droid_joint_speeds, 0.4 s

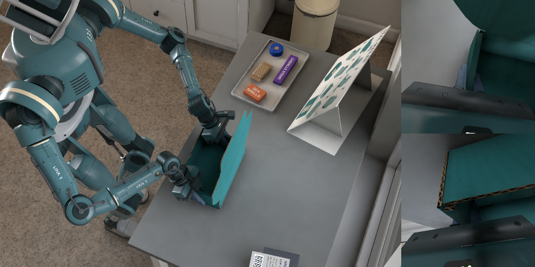R joints 42 34 -65 96 24 -73 64, 527 -162 805, 50 -4 -87, 9 100 1, 9. L joints 46 21 -68 85 25 -70 56, 552 73 806, 51 -5 -86, -9 -100 0, 9. Torso joints 428. Base. Camera 834 -851 2322, -22 51 -83, 95 31 -5

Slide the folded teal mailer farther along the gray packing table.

[0.00, 0.01, 0.00, 0.01, 0.00, 0.01, 0.00, 0.92, 0.00, 0.00, 0.00, 0.01, -0.01, -0.01, 0.01, 1.00, 0.000, 0.119, 0.133, -0.063]
